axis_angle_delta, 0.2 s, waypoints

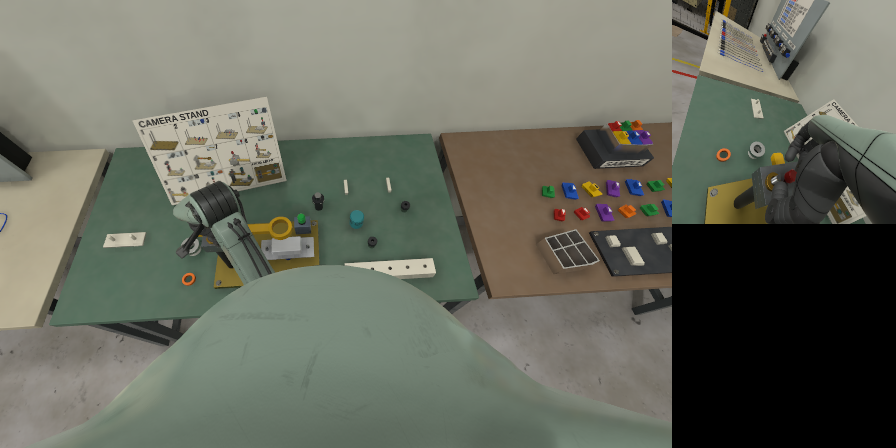R 485 308 234, 0 0 -100, 65 76 1, 21, tips 22 27 129, 23 83 130, 8 52 86, -14 48 76. Base. Camera 96 -4 942, 49 -3 -87, -6 -100 0

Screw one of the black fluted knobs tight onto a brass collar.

position: 0.0 0.0 0.4; rotation: -0.95 0.30 0.08 0.6; gripper: 2.4; thumb: 0.0 -0.1 0.0; index: 0.0 0.3 0.0; middle: 0.0 0.0 0.3; ring: 0.0 0.1 0.3
base: -0.1 0.0 0.0
